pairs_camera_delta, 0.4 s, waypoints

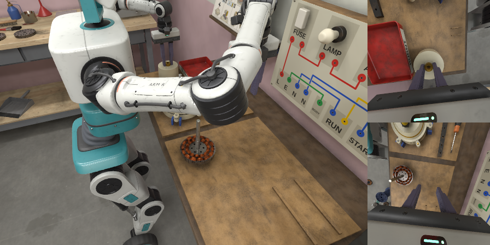R 192 -95 715, 3 74 67, 95 -24 22, 52. L -83 -310 1188, 2 74 67, -94 24 -23, 27. Base. Camera 649, -2 -74 -67

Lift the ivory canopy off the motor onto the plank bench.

R: position x=+0 y=+0 z=+0 | L: position x=-1 y=+1 z=+0 rotation rx=+0.0 ry=+0.0 rz=-0.2 grip=+17 | base forward=+0 left=+0 turn_left=+0.0
